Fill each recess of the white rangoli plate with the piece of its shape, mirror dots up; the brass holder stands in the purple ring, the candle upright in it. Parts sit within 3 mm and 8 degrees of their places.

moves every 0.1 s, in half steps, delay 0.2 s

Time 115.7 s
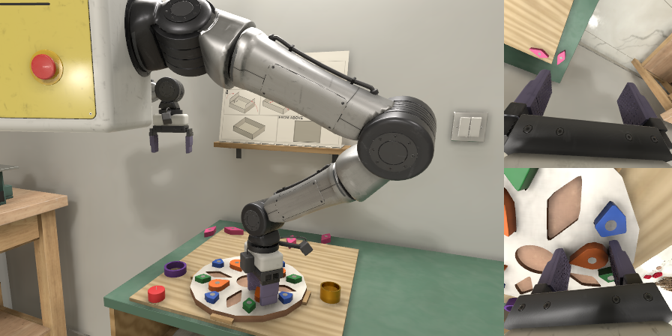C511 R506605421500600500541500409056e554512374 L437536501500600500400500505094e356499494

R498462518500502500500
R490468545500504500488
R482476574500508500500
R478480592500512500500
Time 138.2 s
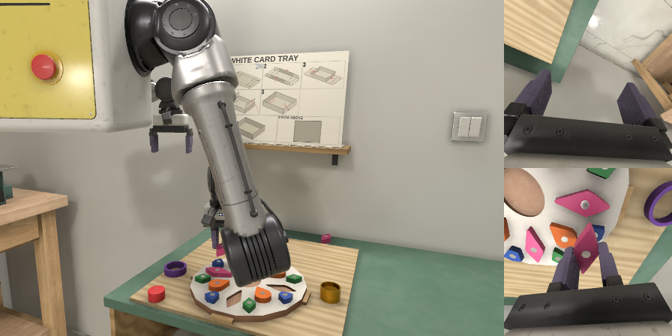C511 R481593455500600500400500507029e501560380 L437536501500600500400500505094e356499494

R527512399500496500500
R526514407
R523518418498498500500e509444419
R518520432
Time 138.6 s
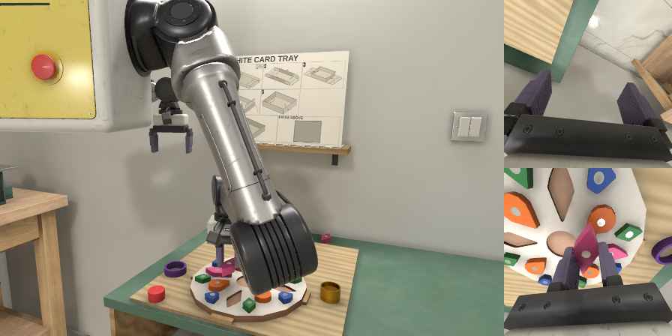C511 R487595433500600500400500505029e507549357 L437536501500600500400500505094e356499494

R514520451
R508520473
R503518492
hold
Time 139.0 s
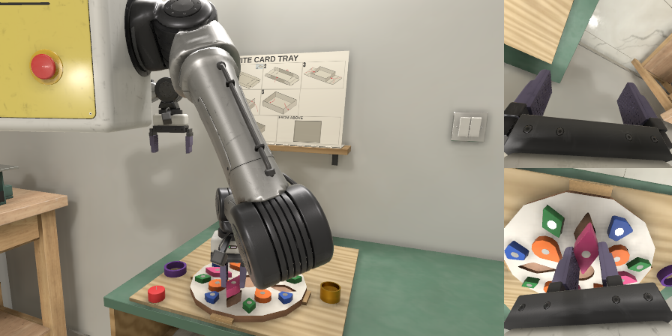C511 R490599420500600499400500504029e509539343 L437536501500600500400500505094e356499494

hold
hold
R500502500
R500506500
R500510500
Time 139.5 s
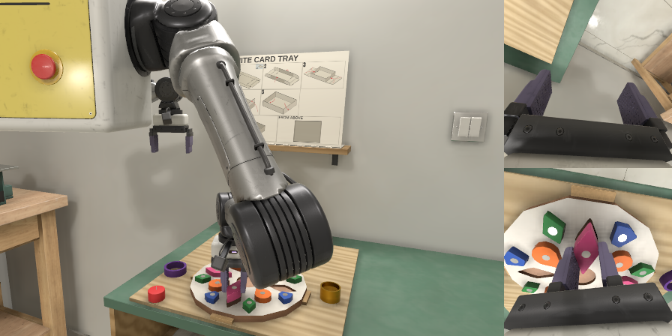C511 R491601420500600499400500504029e508538342 L437536501500600500400500505094e356499494

R500510500
R500508500
R500508500
R500508500
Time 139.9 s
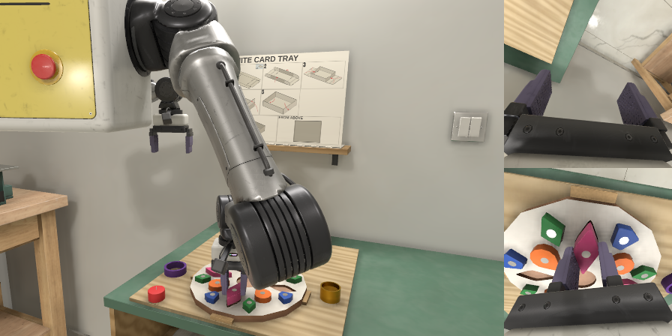C511 R491603420500600499400500504029e508539342 L437536501500600500400500505094e356499494

R500508500
R500506500
R500504500
hold
